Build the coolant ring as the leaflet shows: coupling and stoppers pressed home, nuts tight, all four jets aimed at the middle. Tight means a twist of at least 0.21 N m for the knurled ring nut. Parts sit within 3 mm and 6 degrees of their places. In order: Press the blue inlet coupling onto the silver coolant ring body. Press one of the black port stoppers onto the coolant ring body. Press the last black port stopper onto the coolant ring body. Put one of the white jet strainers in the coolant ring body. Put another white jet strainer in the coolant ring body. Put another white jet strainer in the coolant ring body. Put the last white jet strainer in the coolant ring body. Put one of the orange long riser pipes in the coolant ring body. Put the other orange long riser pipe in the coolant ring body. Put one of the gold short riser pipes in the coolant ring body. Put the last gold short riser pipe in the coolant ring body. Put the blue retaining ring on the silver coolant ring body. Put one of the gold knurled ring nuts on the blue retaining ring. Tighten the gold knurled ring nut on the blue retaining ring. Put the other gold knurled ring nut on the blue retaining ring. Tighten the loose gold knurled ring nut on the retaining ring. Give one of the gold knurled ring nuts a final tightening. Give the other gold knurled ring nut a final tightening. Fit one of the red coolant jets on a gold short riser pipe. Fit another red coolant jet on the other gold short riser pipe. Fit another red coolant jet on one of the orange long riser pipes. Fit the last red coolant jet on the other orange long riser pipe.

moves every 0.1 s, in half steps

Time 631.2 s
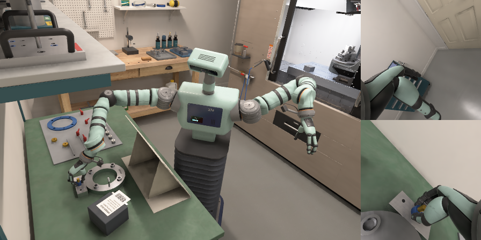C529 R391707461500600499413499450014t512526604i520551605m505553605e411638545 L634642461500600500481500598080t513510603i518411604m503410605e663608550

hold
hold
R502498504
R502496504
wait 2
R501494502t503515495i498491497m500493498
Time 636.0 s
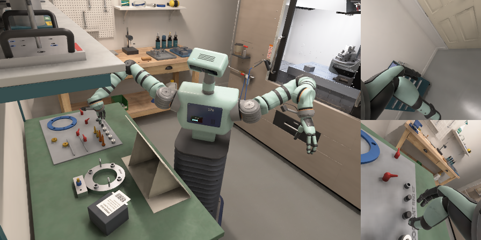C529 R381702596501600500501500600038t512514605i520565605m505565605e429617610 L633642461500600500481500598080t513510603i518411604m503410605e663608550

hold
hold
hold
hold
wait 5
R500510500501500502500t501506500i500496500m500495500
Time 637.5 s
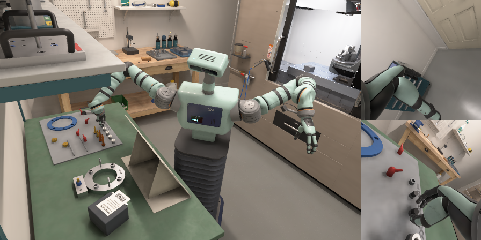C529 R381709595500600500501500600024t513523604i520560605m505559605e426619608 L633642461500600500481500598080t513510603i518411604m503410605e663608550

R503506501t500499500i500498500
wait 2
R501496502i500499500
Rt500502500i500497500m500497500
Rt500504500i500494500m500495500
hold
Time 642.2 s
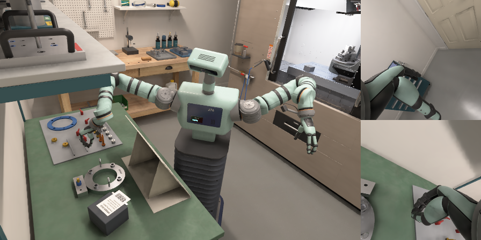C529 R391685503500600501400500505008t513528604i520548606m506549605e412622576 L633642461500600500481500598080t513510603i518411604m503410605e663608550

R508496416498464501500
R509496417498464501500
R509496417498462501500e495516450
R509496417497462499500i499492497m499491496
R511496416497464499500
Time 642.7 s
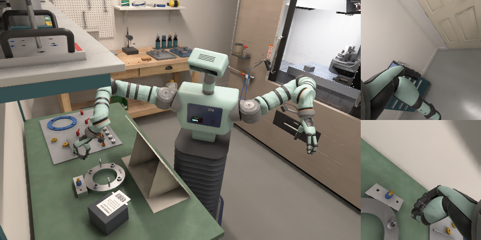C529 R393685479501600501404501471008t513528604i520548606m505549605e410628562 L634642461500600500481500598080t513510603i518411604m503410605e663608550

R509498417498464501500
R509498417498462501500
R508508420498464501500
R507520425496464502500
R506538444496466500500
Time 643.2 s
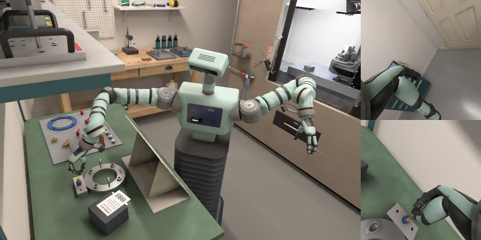C529 R396688457500600500420500440008t513528604i521547606m505548605e411635546 L634642461500600500481500598080t513510603i518411604m503410605e663608551

R503554469497470499500
R500554488498480501500
R499550498498490501500
R499540503
R499528503
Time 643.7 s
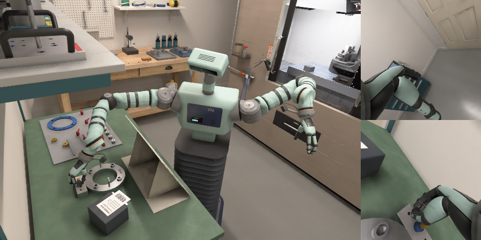C529 R396702454500600500429500430008t513528604i521547606m505548605e411642544 L633642461500600500481500598080t513510603i518411604m503410605e663608551

R501514502
hold
hold
hold
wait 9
R501500502
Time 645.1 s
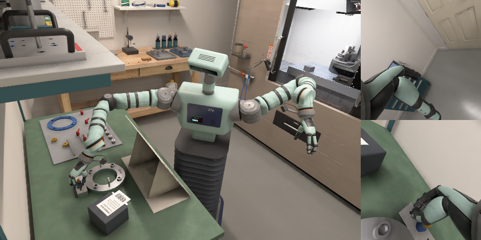C529 R396704453500600500429500430008t513528604i521547606m505548605e411643543 L634642461500600500481500598080t513510603i518411604m503410605e663608551

R501504502
R501506502
R501504502
R501504502
R501506502
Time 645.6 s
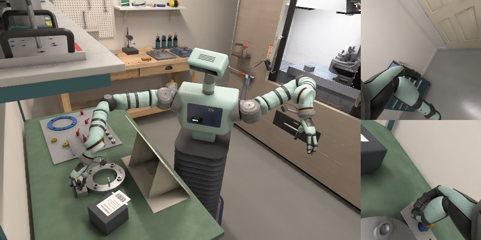C529 R396706454500600500429500430008t513528604i521547605m505548605e411644543 L634642461500600500481500598080t513510603i518411604m503410605e663608551

R501506502
hold
hold
hold
hold
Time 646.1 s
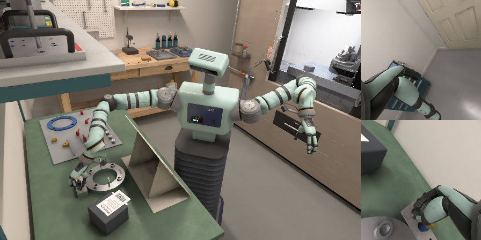C529 R396706453500600500429500430008t513528604i521547605m505548605e411644543 L634642461500600500481500598080t513510603i518411604m503410605e663608550

R498498501
hold
hold
hold
hold
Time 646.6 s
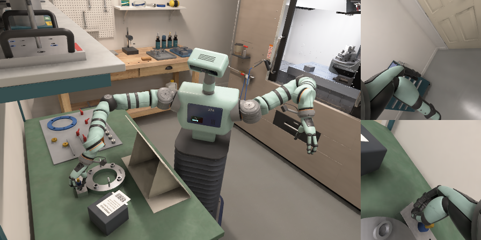C529 R396706453500600500429500430008t513528604i521547605m505548605e411644543 L634642461500600500481500598080t513510603i518411604m503410605e663608551

hold
R501500502
R501502502
R501504502
hold
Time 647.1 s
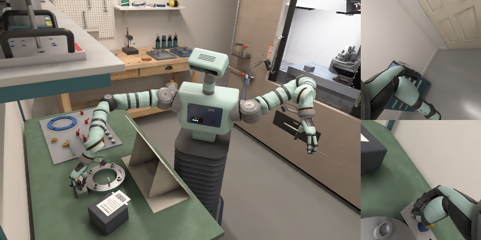C529 R396706453500600500429500430008t513528604i521547605m505548605e411644543 L634642461500600500481500598080t513510603i518411604m503410605e663608551

hold
hold
R498500501
hold
R502500504
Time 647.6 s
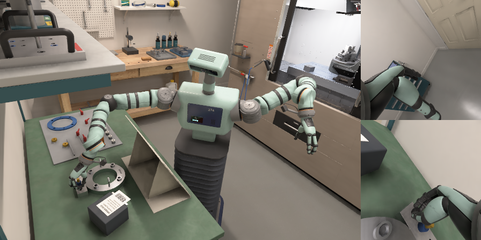C529 R396706453500600500429500430008t513528604i521547605m505548605e411644543 L634642461500600500481500598080t513510603i518411604m503410605e663608550

R503498505
R501498502
hold
R503496501
R504498500
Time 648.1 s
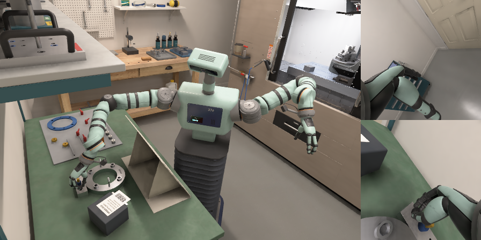C529 R396705453500600500429500430008t513528604i521547605m505548605e411644543 L634642461500600500481500598080t513510603i518411604m503410605e663608551

R502502499
hold
R501504502
R499504503
R498504501
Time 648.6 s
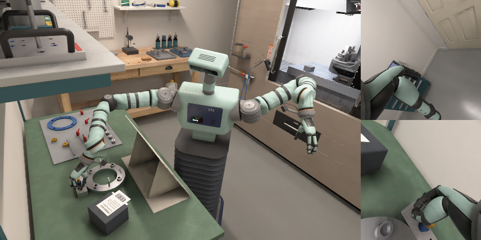C529 R396706453500600500429500430008t513528604i521547605m505548605e411644543 L634642461500600500481500598080t513510603i518411604m503410605e663608550

hold
R497500499
hold
R496500502
R495498503
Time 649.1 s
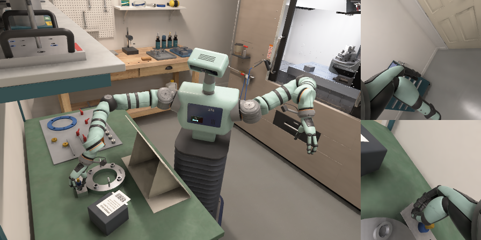C529 R396706453500600500429500430008t513528604i521547605m505548605e411644543 L634642461500600500481500598080t513510603i518411604m503410605e663608550

R496498505
Rt502515495m500491495
R499494503
R501498502
R501502502
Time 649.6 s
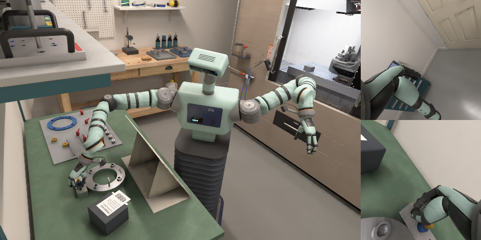C529 R395706453500600500429500430008t514527604i521547605m506548605e411644543 L634642461500600500481500598080t513510603i518411604m503410605e663608551

R501504502
R501504502
R501506502
R499506503
R499506503
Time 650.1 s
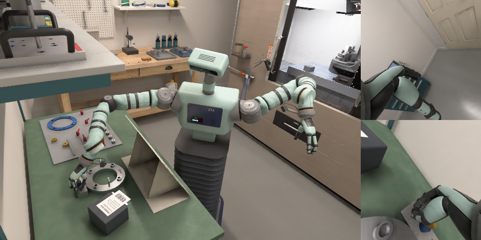C529 R396708453500600499429500430008t514527604i521547605m506548605e411645543 L634642461500600500481500598080t513510603i518411604m503410605e663608551

R499510503
R499510503500500500500
R499510503
R499510503
R499510503500500500500
hold
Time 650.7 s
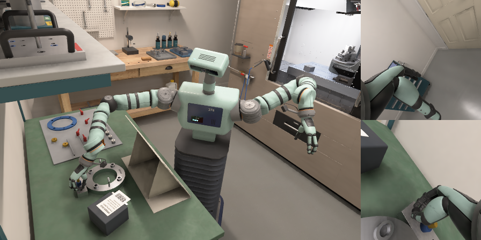C529 R396708453499600499429499430008t514527604i521547605m506548604e411646543 L634642461500600500481500598080t513510603i518411604m503410605e663608550

R499510503500500500500
hold
R498500501
hold
R498500501
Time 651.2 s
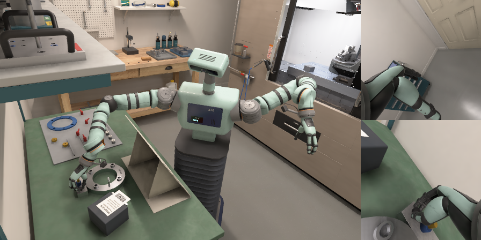C529 R396708453499600499429499430008t514527604i521547605m506548604e411646543 L634642461500600500481500598080t513510603i518411604m503410605e663608550

Ri498494498m499493497
hold
Rt501510497i499496499m499495498
Rt500502500i500499500m500499500
R498498501t500499500i500501500m500501500
R498496501t500498500m501502500
R499488503t500498500i500502500m501502500
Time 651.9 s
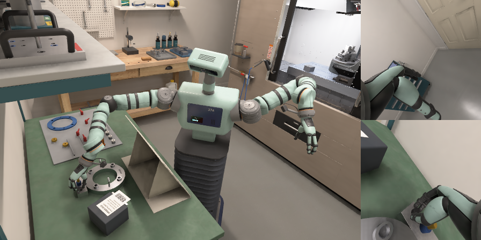C529 R395707453500600499429499430013t514524605i520548606m506549605e411645543 L634642461500600500481500598080t513510603i518411604m503410605e663608550

R499468503t500498500i500503500m500503500
R500446504500504500500t500494500i500510500m500508500
R501428511500514500500t500492500i500513500m500511500
R498426526500526500500t499494500
R493438550500534500500m499506501
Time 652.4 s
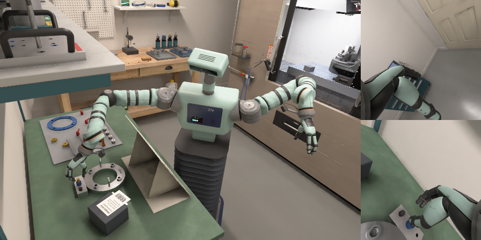C529 R395692457499600499420499441032t513517605i521561606m506560605e411638545 L634642461500600500481500598080t513510603i518411604m503410605e663608551

R491456571500536500500
R489476584500536500500m499501500
R487490589502536499500
R488498591502538499500
R487498589502538499500
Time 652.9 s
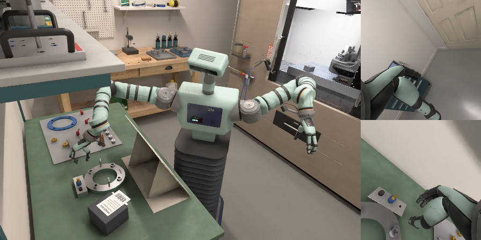C529 R392688480499600498404498472034t513516605i521562606m505562605e409630560 L633642461500600500481500598080t513510603i518411604m503410605e663608551

R487498589502536499500
R488498591502536499500
R488498591502538499500
R487500589502538499500
R487498589502538499500
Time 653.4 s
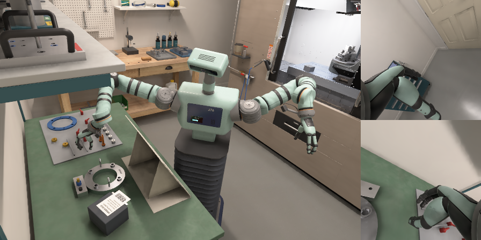C529 R388688504499600498400499506034t513516605i521562606m505562605e411624574 L634642461500600500481500598080t513510603i518411604m503410605e663608550

R488498591502538499500
R488498591502536499500
R487500592502536499500
R487498589502538499500
R487498589502538499500
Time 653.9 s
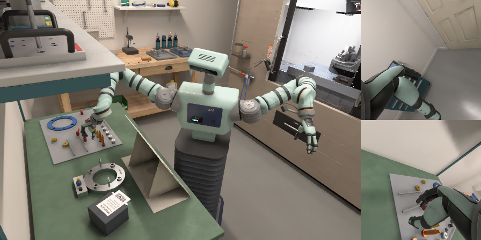C529 R385688528499600499409499541034t513516605i521562606m505562605e416616587 L634642461500600500481500598080t513510603i518411604m503410605e663608550

R488498591502538499500e522482540
R488498591502536499500e523484538
R487498589500536500500e525484537
R487496589500536500500
R489496588502536499500
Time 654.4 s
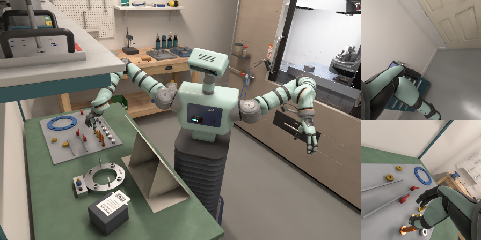C529 R381688553499600499428500569034t513516605i521562606m505562605e424611598 L633642461500600500481500598080t513510603i518411604m503410605e663608550

R489496588502538499500
R489498588500538500500
R489498588500536500500e522494527
R487496589502536499500e519498526
R487496589502536499500e518496520
